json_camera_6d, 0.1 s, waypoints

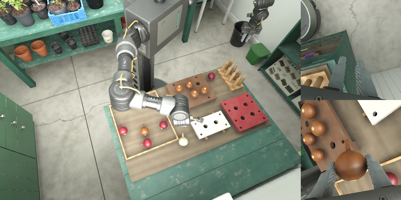R 179 69 977, 22 -4 97, 2 100 3, 50. L 655 -419 1252, 0 48 88, 99 12 -7, 19. Base. Camera 1068, 0 -48 -88
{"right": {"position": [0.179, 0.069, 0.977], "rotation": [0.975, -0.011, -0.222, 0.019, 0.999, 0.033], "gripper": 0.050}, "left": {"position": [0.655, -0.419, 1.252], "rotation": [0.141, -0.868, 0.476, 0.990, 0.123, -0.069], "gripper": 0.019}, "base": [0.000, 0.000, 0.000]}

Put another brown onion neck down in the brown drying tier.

{"right": {"position": [0.198, 0.039, 0.993], "rotation": [0.982, 0.130, -0.136, -0.121, 0.990, 0.072], "gripper": 0.045}, "left": {"position": [0.655, -0.419, 1.252], "rotation": [0.143, -0.866, 0.478, 0.990, 0.122, -0.075], "gripper": 0.019}, "base": [0.000, 0.000, 0.001]}
